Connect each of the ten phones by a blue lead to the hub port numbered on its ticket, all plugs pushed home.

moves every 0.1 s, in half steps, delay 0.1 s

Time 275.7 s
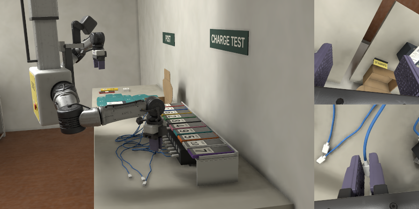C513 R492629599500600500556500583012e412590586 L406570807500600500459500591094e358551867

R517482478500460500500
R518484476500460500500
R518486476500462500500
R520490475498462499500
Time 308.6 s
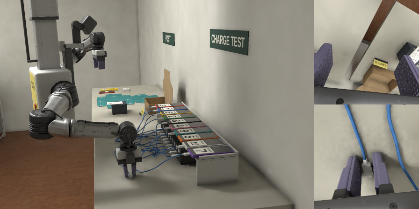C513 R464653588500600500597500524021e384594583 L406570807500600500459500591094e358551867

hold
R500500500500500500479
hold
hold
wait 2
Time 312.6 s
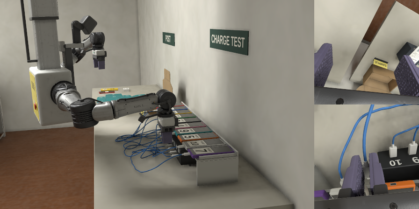C513 R503624604501600499484501599012e423587590 L406570807500600500459500591094e358551867

R504502514502500501500
R508506528
R515508542
R519510547
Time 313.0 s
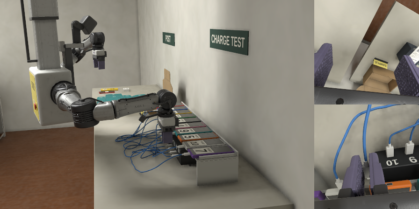C513 R504625608500600500484500599012e425587591 L406570807500600500459500591094e358551867

R522506538
R523502519
R523500507
R520500504
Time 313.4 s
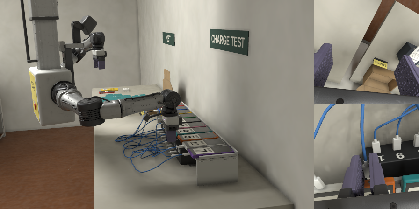C513 R509626615500600500484500599012e431586594 L406570807500600500459500591094e358551867

R518500503
R524500505
R530502505
R532502505
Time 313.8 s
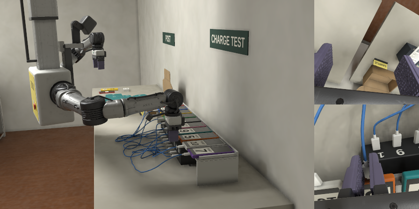C513 R510626615498600500484499599012e433586596 L405570806500600500459500591094e359551867

R532500505
R524500503
R512500502
R502500501
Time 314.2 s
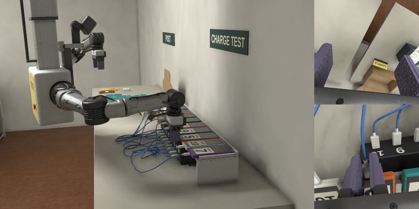C513 R512626615498600500484499599012e434586596 L405570807500600500459500591094e358551867

R500500500
hold
hold
R503500503501498498510
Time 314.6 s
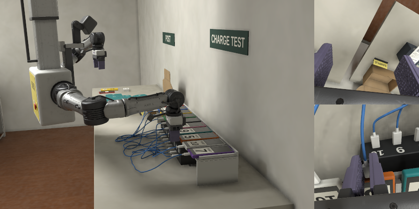C513 R512627615500600500484500599012e433586595 L406570807500600500459500591094e358551867

R502500501501498498509
hold
hold
R502500501500500500500
R500500500
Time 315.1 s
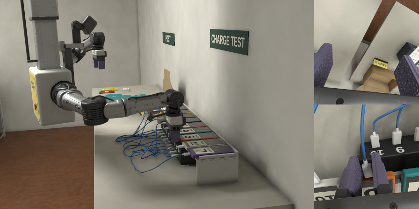C513 R512627616500600500483500599021e433586595 L406570807500600500459500591094e358551867

R498494499
R494484498
R484470497
R472456496
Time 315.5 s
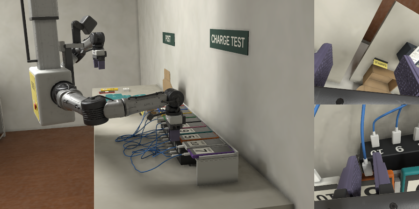C513 R511624615500600500483500599021e431586595 L406570807500600500459500591094e358551867

R452454492
R429462487
R415470485500500500539e428512468
R408472485e426516474
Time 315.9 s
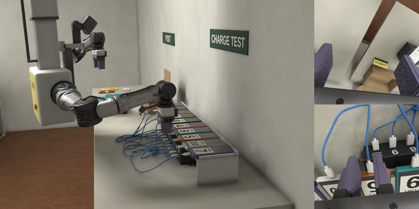C513 R499615613501600500483500599021e420587589 L406570807500600500459500591094e358551867

R414476487e430518477
R426480488
R444486492
R461490492e467498492
